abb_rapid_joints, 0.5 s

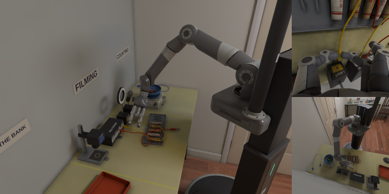R joints -6 65 22 87 7 41 -142, 561 343 23, -20 45 -87, -62 63 47, 5, tips 0 -17 157, 30 94 176, 0 11 159, -30 94 177. Torso joints 854. Base. Camera -378 960 834, 70 -52 -49, -60 -80 -1
MoveAbsJ [-6.0,65.4,21.6,86.6,7.0,40.5,-141.5], vmax, fine, tool0;
g_MoveTo 4.5;
Set_thumb [0.0,-17.3,156.6];
Set_index [30.3,94.3,176.2];
Set_middle [0.0,10.5,159.3];
Set_ring [-30.3,94.4,176.5];
Set_torso [854.3];
Set_base [0.0,0.0,0.0];

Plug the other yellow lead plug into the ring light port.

MoveAbsJ [-6.4,66.6,21.7,83.8,6.0,41.5,-142.3], vmax, fine, tool0;
g_MoveTo 0.0;
Set_thumb [0.0,-10.2,152.5];
Set_index [30.3,95.0,175.6];
Set_middle [0.0,-0.5,153.2];
Set_ring [-30.3,94.0,175.8];
